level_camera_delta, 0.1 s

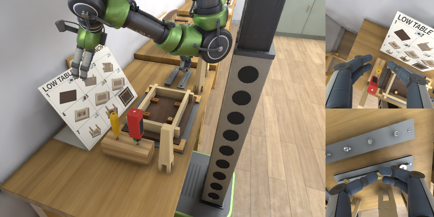R 135 612 1162, 0 100 1, 49 -1 87, 4, tips 0 -12 129, 12 7 130, -12 12 132. L -235 293 556, -36 93 -2, 1 2 100, 33, tips 0 26 145, 12 -25 146, -12 -25 146. Base. Camera 1413, 0 61 79, 100 0 0

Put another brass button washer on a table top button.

R451474500500495500496t500503498i500500500m500495498 L500500500500500500499t500499500i500501500m500501500 B500500500
